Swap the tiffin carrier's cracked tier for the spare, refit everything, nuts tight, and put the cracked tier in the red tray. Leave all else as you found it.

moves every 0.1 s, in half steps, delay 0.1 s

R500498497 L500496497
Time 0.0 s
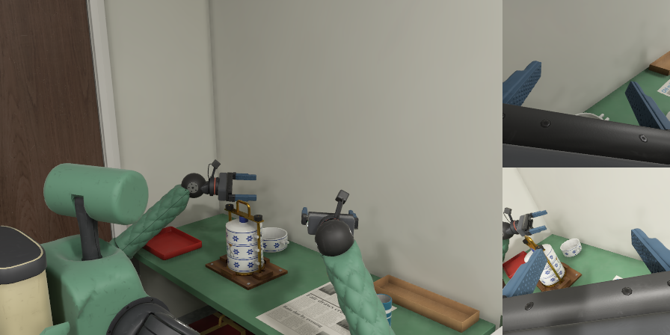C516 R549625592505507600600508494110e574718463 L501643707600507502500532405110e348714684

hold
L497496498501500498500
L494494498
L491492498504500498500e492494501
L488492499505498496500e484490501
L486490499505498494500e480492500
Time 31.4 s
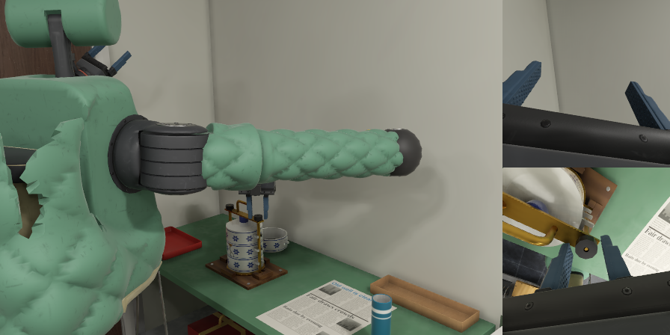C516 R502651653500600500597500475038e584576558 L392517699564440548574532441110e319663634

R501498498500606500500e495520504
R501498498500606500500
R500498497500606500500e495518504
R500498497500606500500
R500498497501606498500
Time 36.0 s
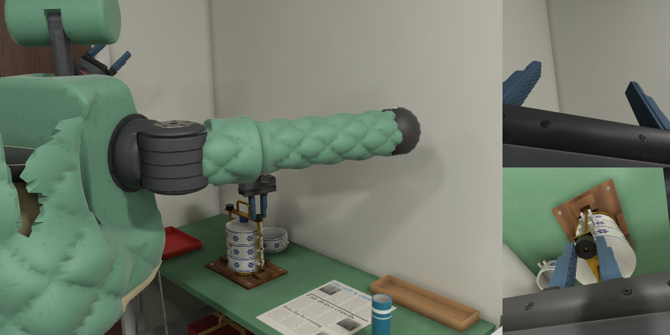C516 R502651653500600500413500451026e583564561 L393517699564440548574532441110e319663633

hold
R500498497500500500512
hold
hold
hold
R500496497500502500500
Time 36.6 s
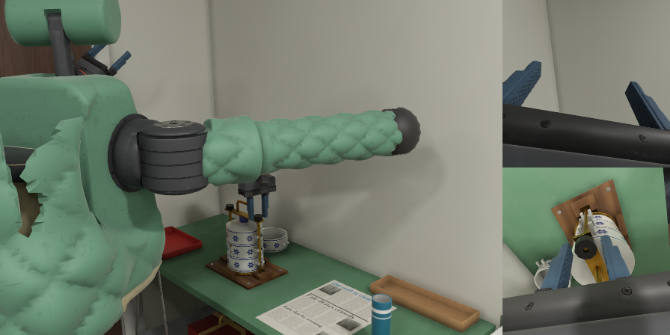C516 R502651653500600500413500450038e583564561 L392517699564440548574532441110e319663633

R500496497500532500500
R500498497500574500500e498506506
R502498497500600500500 Le502498501
R502496497500606500500
R500496497502606501500
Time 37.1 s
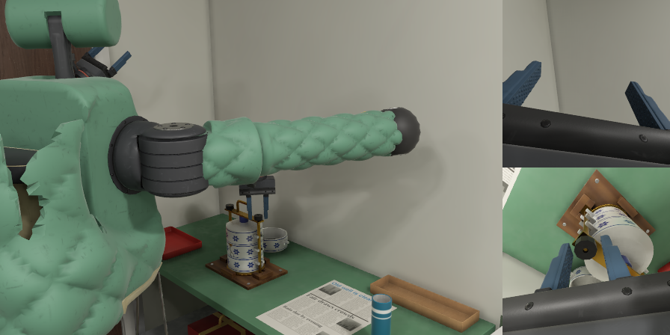C516 R502650653500600499400500505038e583565561 L392517699564440548574532441110e319663634

R499502494500606500500
R501496498500606500500
R501498498500608500500
R500498497500608500500
R500498497500604500500e498516503
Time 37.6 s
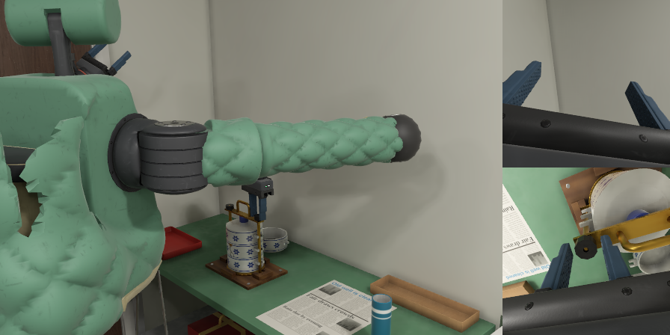C516 R502651653500600499451500587038e584568560 L393517699564440548574532441110e319663633

R501498496500606500500
R500496497501606498500
R500496497501608498500e498514503
R501498498500606500500
R502498497500606500500
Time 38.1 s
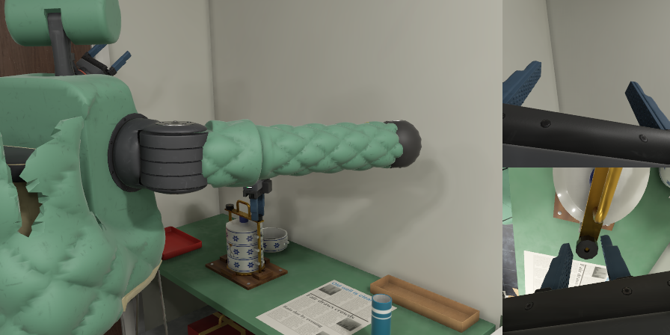C516 R502651653500600500548500588038e584572560 L392517699564440548574532441110e319663633

R501498496500606500500e498514503
R500498497502606501500
R500498497500606500500
R501498496500604500500
R501498498501606498500e495518504
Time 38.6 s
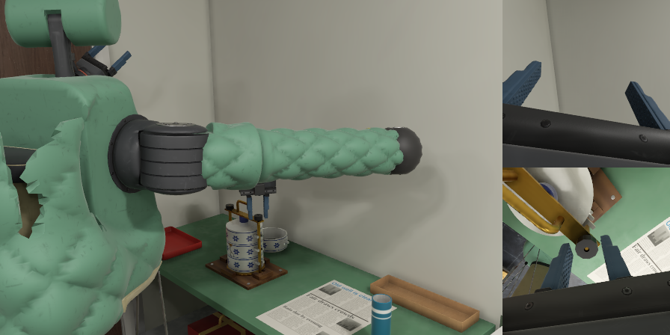C516 R502651653499600500600501507038e584575558 L393517699564440548574532441110e319663634

R501498498500608500500
R500496497500608500500e495512506
R501500496500606500500
R501496498500606500500
R500498497500606500500
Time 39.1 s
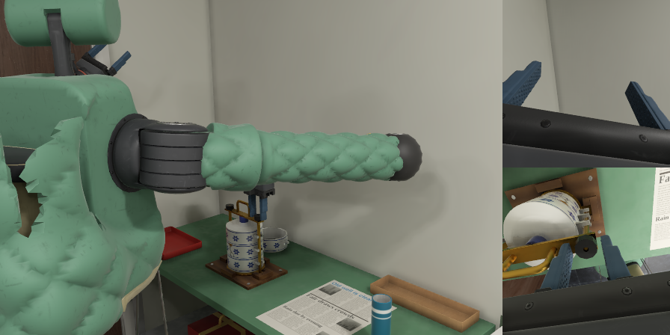C516 R502651653500600500558500418038e584579557 L392517699564440548574532441110e319663633

R500498497500606500500e494520505
R500498497500606500500
R501496498500602500500
R500498497500574500500e495514506
R501498496500532500500
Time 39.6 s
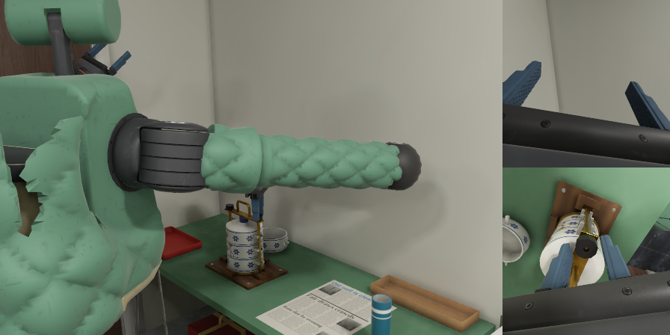C516 R502651653500600500466500406038e584584557 L392517699564440548574532441110e319663633

hold
hold
R500498497500498500462
hold
hold
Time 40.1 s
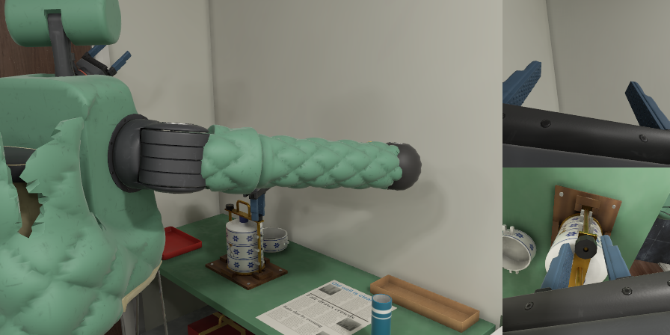C516 R502651653500600500459500409032e584584557 L392517699564440548574532441110e319663634

hold
hold
R500498497500468500500
R500498497500424500500
R500498497500400500500e497486510
R500498497500396500500
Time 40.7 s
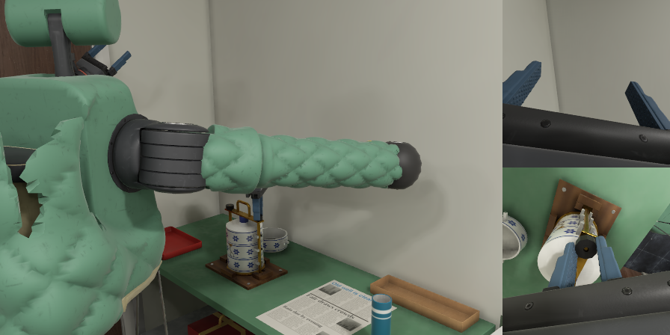C516 R502651653500600500486500401026e584583557 L393517699564440548574532441110e319663634

R501498498500392500500
R501498498500394500500e497488510
R500498497500394500500
R500498497500394500500
R500498497500396500500e497486510
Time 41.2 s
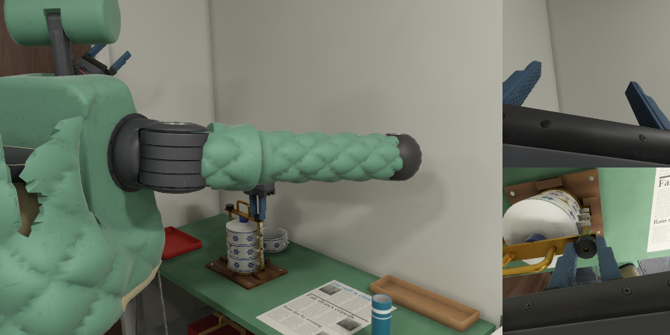C516 R502651653500600500576500435026e584579558 L392517699564440548574532441110e319663633

R500498497500392500500
R500498497500394500500
R500498497500392500500
R500498497500394500500e496486512
R500498497500390500500
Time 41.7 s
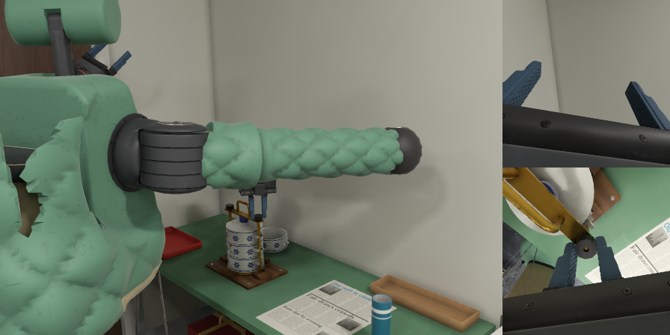C516 R502651653500600500596500529026e584575559 L393517699564440548574532441110e319663633

R500498497500392500500
R500498497500394500500
R500498497500394500500e494492511
R500498497500396500500
R500498497500392500500
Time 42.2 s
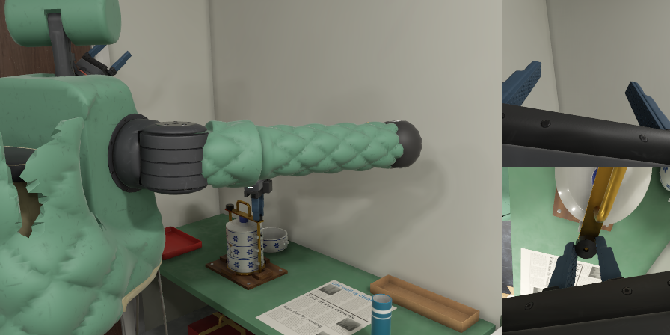C516 R502651653500600500526500597026e584571559 L393517699564440548574532441110e319663633

R500498497500394500500e496490512
R500498497499396502500 Le505502509
R500498497500394500500
R500498497500394500500
R500498497500394500500
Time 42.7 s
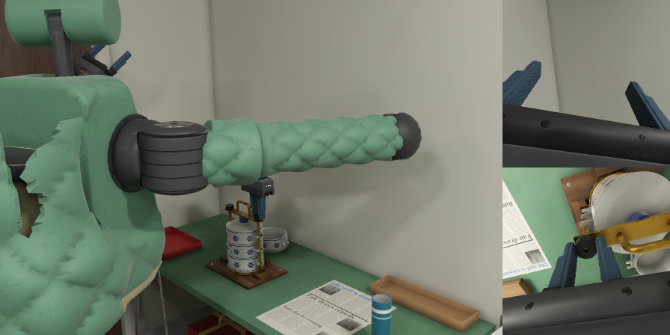C516 R502651653500600500432500573026e584567560 L393517699564440548574532441110e319663634

R500498497500394500500
R500498497500392500500
R500498497500394500500e494494511
R500498497500394500500
R500498497500426500500
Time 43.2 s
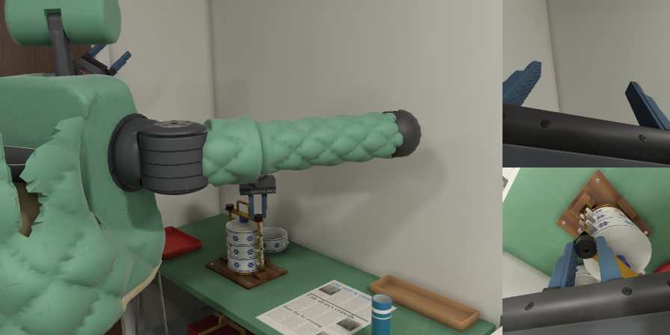C516 R502651653500600500402500480026e584565561 L393517699564440548574532441110e319663633

R500498497500468500500
hold
hold
R500498497500500500512
hold
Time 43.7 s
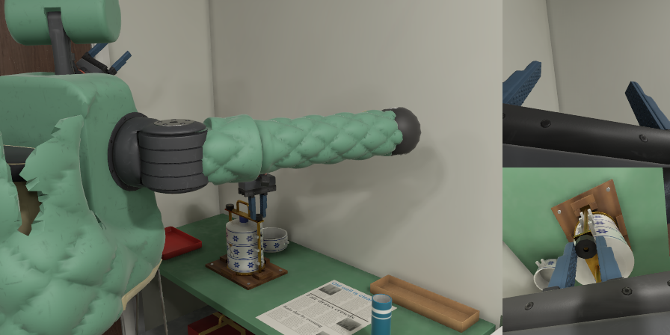C516 R502651653500600500414500449026e584564561 L393517699564440548574532441110e318663633

hold
hold
hold
R502496497500532500500
R502496497500576500500e497506508
R501498496500600500500 Le505502506
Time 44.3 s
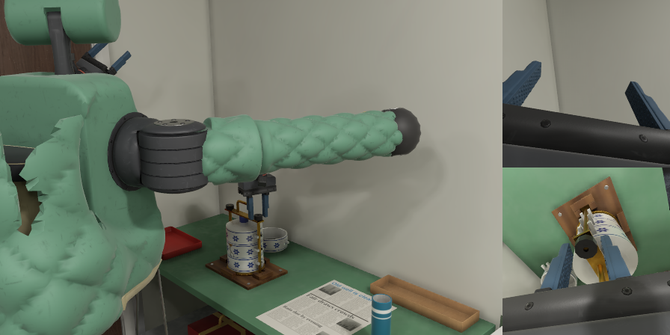C516 R502650653500600500406500465038e584565561 L392517699564440548574532441110e318663633

R500498497500606500500
R501494498500606500500
R501500496500608500500
R500496497500608500500
R500500497500606500500
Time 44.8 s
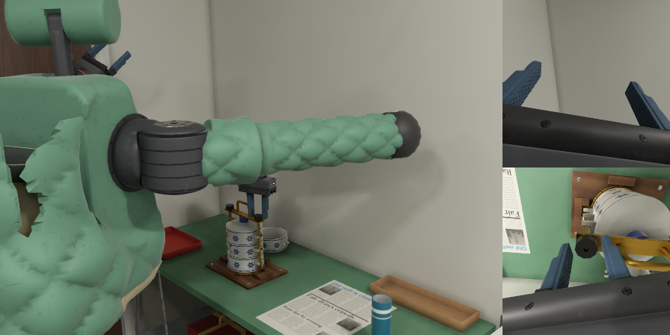C516 R502650653500600499420500560038e584566561 L392517699564440548574532441110e319663633

R501498498500606500500
R500498497500604500500e498514503
R500498497501606498500
R500496497501608498500
R501498496500606500500e498514503
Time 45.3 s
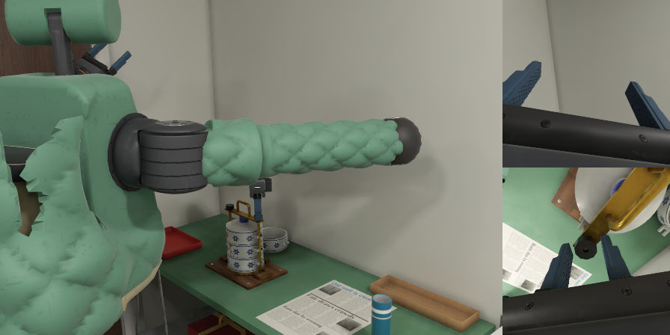C516 R502651653500600499509501600038e584570560 L392517699564440548574532441110e319663633

R501498496500604500500
R501498498500606500500
R501498498500608500500
R501498496501606498500e498514503
R500498497501606498500
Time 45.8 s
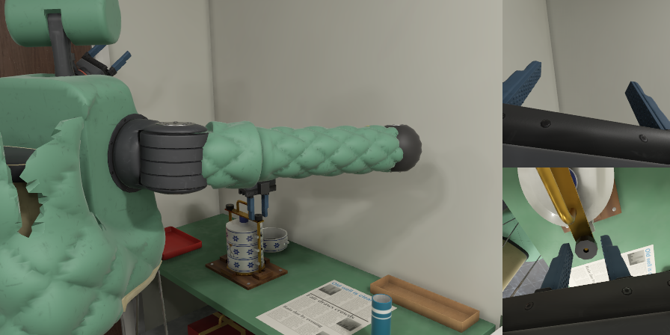C516 R502651653500600499589501545038e584574559 L393517699564440548574532441110e319663634

R500496497500606500500
R500496497500606500500
R500498497500606500500e496518502
R501498498500606500500
R501498498501606498500e496512505
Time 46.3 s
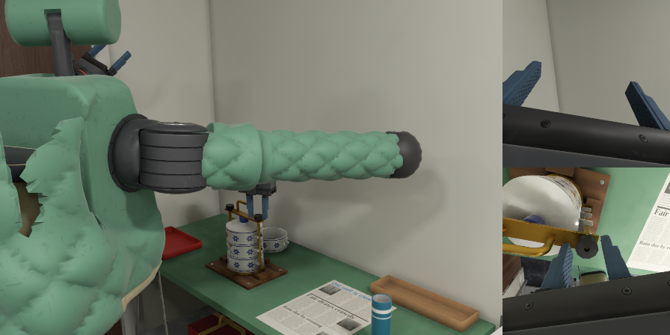C516 R502650653500600500586500449038e584578558 L392517699564440548574532441110e319663634

R501500496500606500500
R500496497500606500500
R500498497500606500500
R500498497500606500500e495518504
R502498497500608500500
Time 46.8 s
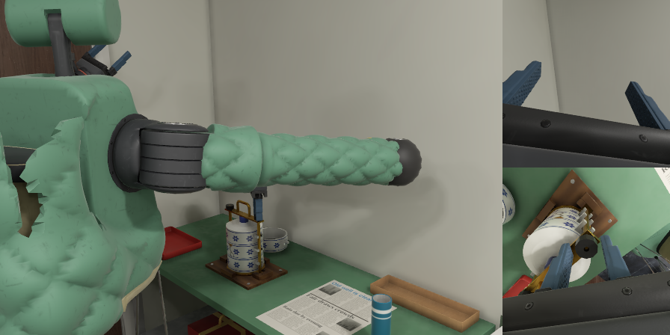C516 R502651653500600500503500400038e584582557 L393518699564440548574532441110e319663634

R501496498500574500500
R500498497500530500500
hold
hold
R500498497500498500462
hold
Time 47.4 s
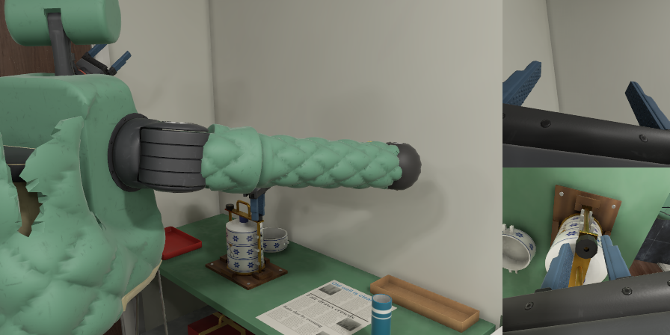C516 R502651653500600500460500408038e583584557 L392517699564440548574532441110e319663633

hold
hold
hold
R501496496500468500500
R501496496500422500500e498488509
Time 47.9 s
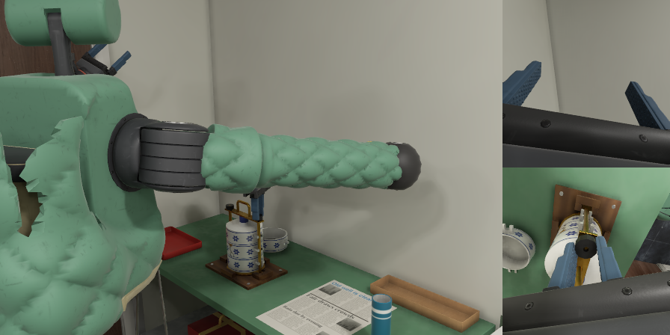C516 R502651653500600500460500408026e583584557 L392517699564440548574532441110e319663633

R501496496500396500500
R500496497500392500500
R500496497500390500500e497488510
R501496498500392500500
R501496498500392500500e497486510
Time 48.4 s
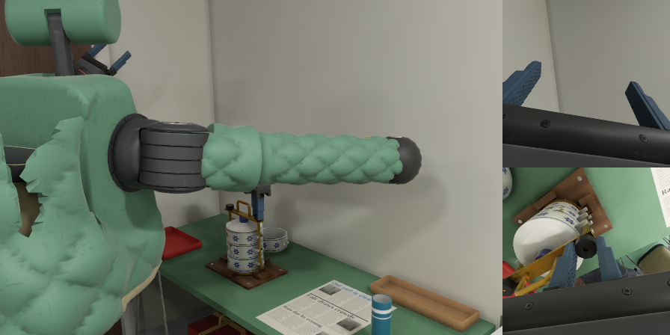C516 R502651653500600500547500412026e584580557 L393517699564440548574532441110e319663633

R501496498502390501500
R500496497500392500500e497486510
R500496497500392500500
R500498497502390501500
R500496497502390501500e495490509
